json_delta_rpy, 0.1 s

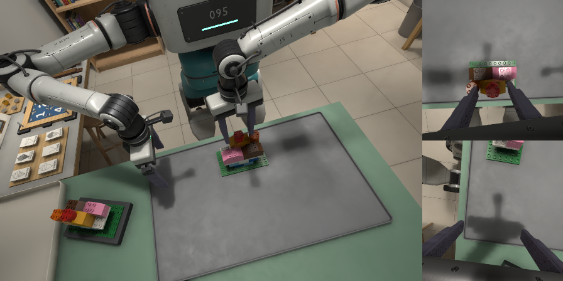R 379 -272 883, 0 0 -100, 100 0 0, 128. L 367 -20 916, 6 1 -100, 11 -99 0, 66. Base. Camera 718 -96 1470, -54 -1 -84, 21 97 -15

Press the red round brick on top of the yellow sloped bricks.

{"left": {"position": {"x": -0.8, "y": 4.9, "z": 11.9}, "grip": 0.82}}
